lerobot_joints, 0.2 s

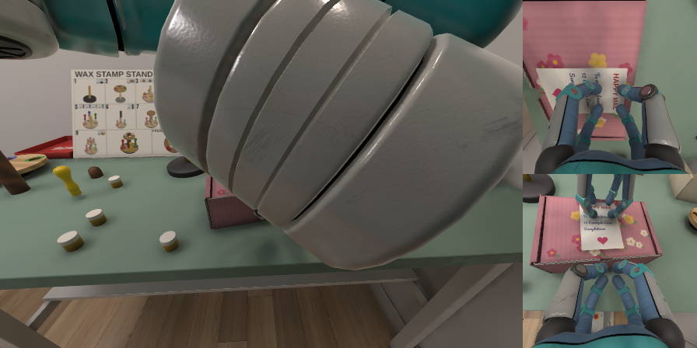R joints 102 14 -109 122 46 -92 -92, 385 -40 946, 75 -8 -66, -44 -80 -40, 14, tips 0 -13 123, 13 0 123, 0 14 124, -13 0 123. L joints 83 6 -68 47 78 -88 -69, 528 -20 936, 0 0 -100, 57 82 0, 33, tips 0 23 123, 24 0 123, 0 -24 123, -22 0 123. Torso joints 485. Base. Head -3 30. Camera 165 -5 1104, 87 -5 -50, -5 -100 0
{"right_j1.pos": 102.4, "right_j2.pos": 14.3, "right_j3.pos": -108.9, "right_j4.pos": 122.1, "right_j5.pos": 46.4, "right_j6.pos": -92.0, "right_j7.pos": -92.1, "right_grip.pos": 11, "right_thumb_x.pos": 0.0, "right_thumb_y.pos": -13.3, "right_thumb_z.pos": 122.9, "right_index_x.pos": 13.5, "right_index_y.pos": 0.0, "right_index_z.pos": 123.3, "right_middle_x.pos": 0.0, "right_middle_y.pos": 14.0, "right_middle_z.pos": 123.6, "right_ring_x.pos": -13.0, "right_ring_y.pos": 0.0, "right_ring_z.pos": 123.4, "left_j1.pos": 83.2, "left_j2.pos": 6.0, "left_j3.pos": -67.5, "left_j4.pos": 47.3, "left_j5.pos": 77.5, "left_j6.pos": -87.7, "left_j7.pos": -68.8, "left_grip.pos": 26, "left_thumb_x.pos": 0.0, "left_thumb_y.pos": 22.6, "left_thumb_z.pos": 122.8, "left_index_x.pos": 24.3, "left_index_y.pos": 0.0, "left_index_z.pos": 123.4, "left_middle_x.pos": 0.0, "left_middle_y.pos": -23.6, "left_middle_z.pos": 123.5, "left_ring_x.pos": -22.4, "left_ring_y.pos": 0.0, "left_ring_z.pos": 122.9, "t1.pos": 484.9, "forward.pos": 0.0, "left.pos": 0.0, "turn_left.pos": 0.0, "pan.pos": -3.1, "tilt.pos": 30.0}

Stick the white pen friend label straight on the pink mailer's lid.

{"right_j1.pos": 101.0, "right_j2.pos": 18.1, "right_j3.pos": -111.0, "right_j4.pos": 126.6, "right_j5.pos": 38.3, "right_j6.pos": -88.1, "right_j7.pos": -89.5, "right_grip.pos": 11, "right_thumb_x.pos": 0.0, "right_thumb_y.pos": -13.4, "right_thumb_z.pos": 122.9, "right_index_x.pos": 14.0, "right_index_y.pos": 0.0, "right_index_z.pos": 123.0, "right_middle_x.pos": 0.0, "right_middle_y.pos": 14.4, "right_middle_z.pos": 124.1, "right_ring_x.pos": -12.9, "right_ring_y.pos": 0.0, "right_ring_z.pos": 123.4, "left_j1.pos": 82.4, "left_j2.pos": 5.2, "left_j3.pos": -67.8, "left_j4.pos": 45.6, "left_j5.pos": 77.7, "left_j6.pos": -87.1, "left_j7.pos": -69.9, "left_grip.pos": 34, "left_thumb_x.pos": 0.0, "left_thumb_y.pos": 29.6, "left_thumb_z.pos": 125.8, "left_index_x.pos": 25.4, "left_index_y.pos": 0.0, "left_index_z.pos": 124.4, "left_middle_x.pos": 0.0, "left_middle_y.pos": -26.6, "left_middle_z.pos": 124.8, "left_ring_x.pos": -29.4, "left_ring_y.pos": 0.0, "left_ring_z.pos": 125.8, "t1.pos": 484.4, "forward.pos": 0.0, "left.pos": 0.0, "turn_left.pos": 0.0, "pan.pos": -3.0, "tilt.pos": 30.0}
